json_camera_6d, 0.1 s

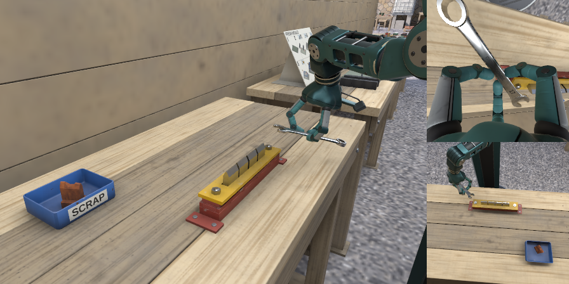R 241 -12 840, -28 90 34, -75 2 -66, 19, tips 0 -16 135, 19 11 138, -13 8 136. Base. Camera 389, 1 -92 -40
{"arm": {"position": [0.241, -0.012, 0.840], "rotation": [0.603, 0.442, -0.664, -0.748, 0.022, -0.663], "gripper": 0.019, "thumb": [0.000, -0.016, 0.135], "index": [0.019, 0.011, 0.138], "middle": [-0.013, 0.008, 0.136]}, "base": [0.000, 0.000, 0.000]}

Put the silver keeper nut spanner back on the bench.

{"arm": {"position": [0.239, -0.016, 0.840], "rotation": [0.610, 0.438, -0.660, -0.744, 0.030, -0.667], "gripper": 0.004, "thumb": [0.000, -0.015, 0.134], "index": [0.010, 0.006, 0.133], "middle": [-0.009, 0.005, 0.133]}, "base": [0.000, 0.000, 0.000]}
